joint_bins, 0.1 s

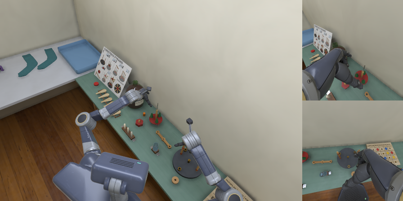R joints 27 101 -55 93 79 -114 116, 482 -75 342, 3 49 -87, 67 -66 -34, 72, tips 15 -12 123, 16 105 124, 6 44 75, -10 40 66, -21 39 60. L joints 52 94 -69 77 61 -69 83, 671 308 311, 42 -39 -82, -71 -71 -2, 70, tips 15 11 123, 16 -104 124, 6 -43 75, -10 -40 66, -22 -39 60. Torso joints 490. Base. Camera -125 -198 1304, 58 36 -73, 58 -81 6

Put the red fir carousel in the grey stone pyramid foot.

128 128 128 128 128 128 128 191 128 128 128 128 128 128 128 128 128 128 128 128 128 128 128 126 121 125 127 122 133 129 141 128 125 128 128 132 128 128 128 128 128 128 128 128 128 128 128 128 128 128
